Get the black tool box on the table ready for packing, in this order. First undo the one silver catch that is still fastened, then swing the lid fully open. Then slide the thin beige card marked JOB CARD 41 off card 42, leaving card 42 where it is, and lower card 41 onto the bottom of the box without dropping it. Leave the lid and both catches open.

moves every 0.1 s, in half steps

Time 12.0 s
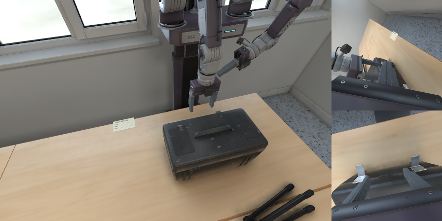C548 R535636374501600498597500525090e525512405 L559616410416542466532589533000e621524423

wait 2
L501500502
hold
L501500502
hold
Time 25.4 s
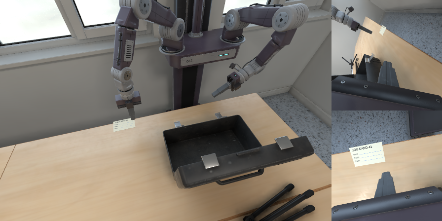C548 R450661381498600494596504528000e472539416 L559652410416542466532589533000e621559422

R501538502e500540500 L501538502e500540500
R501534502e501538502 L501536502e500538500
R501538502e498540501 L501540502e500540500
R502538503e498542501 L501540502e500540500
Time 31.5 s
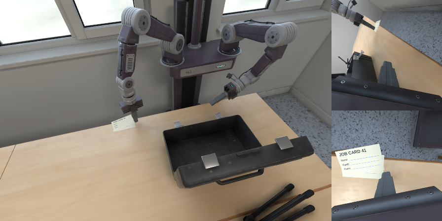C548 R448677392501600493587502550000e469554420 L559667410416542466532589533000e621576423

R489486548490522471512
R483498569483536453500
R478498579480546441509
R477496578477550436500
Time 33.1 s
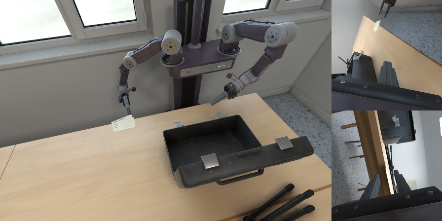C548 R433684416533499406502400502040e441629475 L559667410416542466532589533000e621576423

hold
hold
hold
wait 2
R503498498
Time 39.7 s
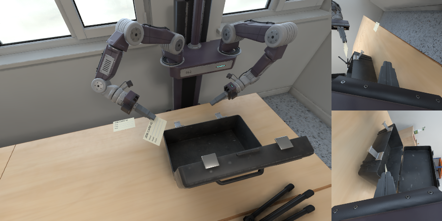C548 R481637361582547466542412481000e460564420 L559668410416542466532589533000e621576423

R599516458500474514500
R601524464500476514500
R601530471500478514500
R601534478497478514500
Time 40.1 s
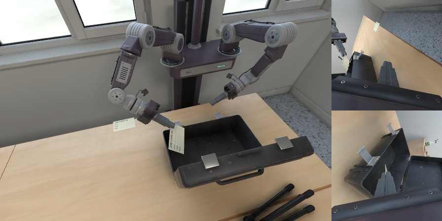C548 R502642353581556481555417489000e473565409 L559668410416542466532589533000e621576423

R602538483496478512500
R601542486496480512500
R602546490496480512500
R600546496495480511500
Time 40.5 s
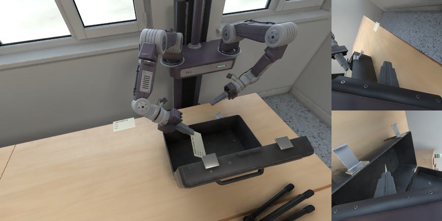C548 R526652349577564494564423502000e486568402 L559667410416542466532589533000e621576423

R599548501495480511500
R598550507494482509500
R596548511494482509500
R577538511494486509500
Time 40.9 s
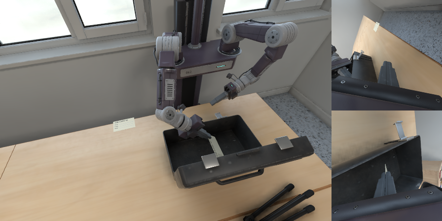C548 R547663350573569502568428514000e499573397 L559667410416542466532589533000e621576423

R552530509494492506500
R526532507497496502500
R508536504
R500528500
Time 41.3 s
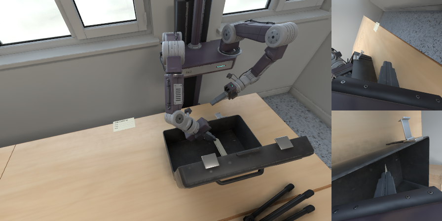C548 R552670351571570503569429517000e504577396 L560667410416542466532589533000e621576423

R498518501
R499512503
R499510503
R500506500
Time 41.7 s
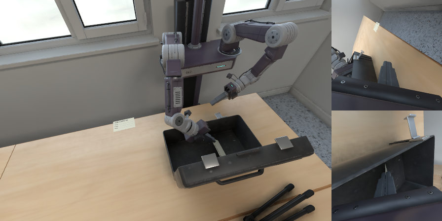C548 R552673351571570503569429517000e504580395 L560667410416542466532589533000e621576423

hold
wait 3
R499498503
R498498504
hold
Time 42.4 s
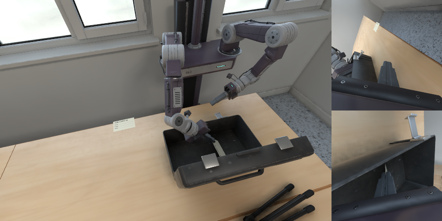C548 R551673351571570503569429517000e504580395 L560667410416542466532589533000e621576423

hold
hold
R499498503500500500511
hold
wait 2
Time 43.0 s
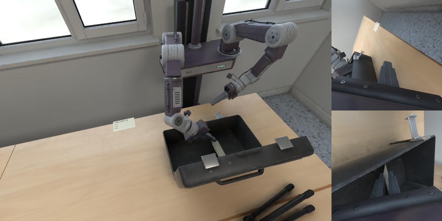C548 R551673351571570503569429517011e504580395 L559667410416542466532589533000e621576423

hold
hold
R501498502500500500512
hold
hold
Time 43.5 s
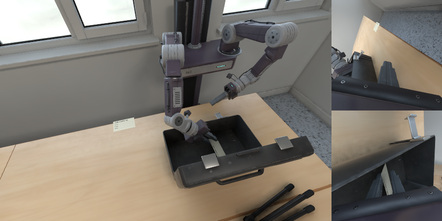C548 R551673351571570503569429517023e504580395 L559667410416542466532589533000e621576423

hold
R499498503500500500512
hold
hold
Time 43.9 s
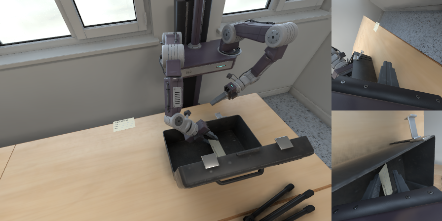C548 R551673351571570503569429517035e504580395 L559667410416542466532589533000e621576423

hold
R501498502500500500512
hold
hold
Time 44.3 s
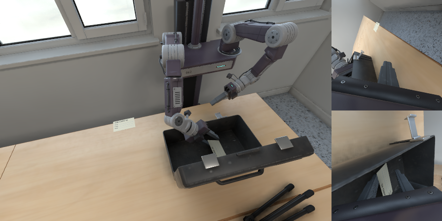C548 R551673351571570503569429516047e504580395 L559667410416542466532589533000e621576423

hold
R499500503500500500512
hold
hold
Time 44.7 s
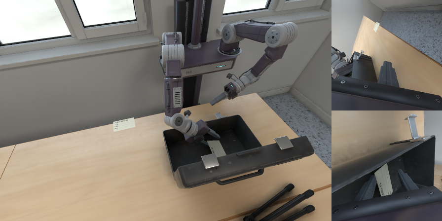C548 R551673352571570503569429516059e504580395 L559667410416542466532589533000e621576423

R500498500
R500498500500500500512
hold
hold
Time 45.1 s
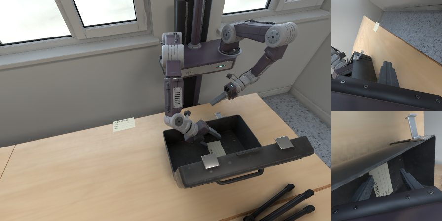C548 R551673351571570503569429516071e504580395 L559667410416542466532589533000e621576423

hold
R499498503500500500510
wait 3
R501498502
hold
R496498501
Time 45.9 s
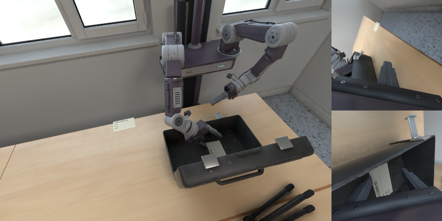C548 R551673351571570503569429516081e504580395 L559667410416542466532589533000e621576423

R486498500
R477486498
R470466498
R468444499
